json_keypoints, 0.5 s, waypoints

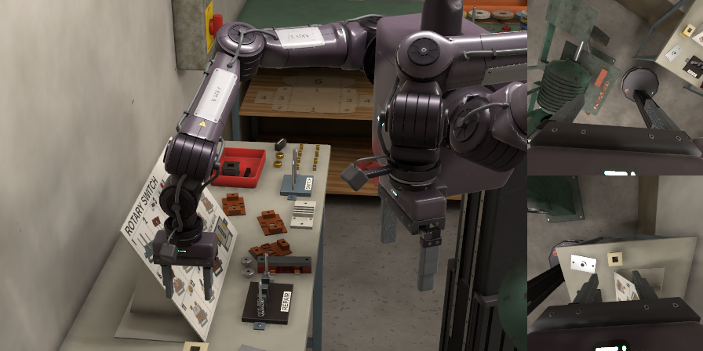R 535 14 179, 0 0 -100, 92 -38 0, 62. L 285 386 446, 0 0 -100, 0 -100 0, 110. Base. Camera 713 1215 1068, -23 -85 -47, -96 27 -2
{"right": {"points": [535.4, 14.1, 299.0, 497.5, 29.8, 179.1, 573.0, -1.7, 179.0]}, "left": {"points": [285.4, 386.6, 566.0, 285.2, 321.5, 446.1, 285.1, 451.5, 446.0]}, "base": [0.0, 0.0, 0.000]}

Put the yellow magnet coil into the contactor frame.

{"right": {"points": [536.9, 11.9, 196.8, 499.1, 27.6, 76.8, 574.6, -3.8, 76.8]}, "left": {"points": [285.6, 387.2, 565.8, 285.5, 322.0, 445.9, 285.4, 452.0, 445.7]}}
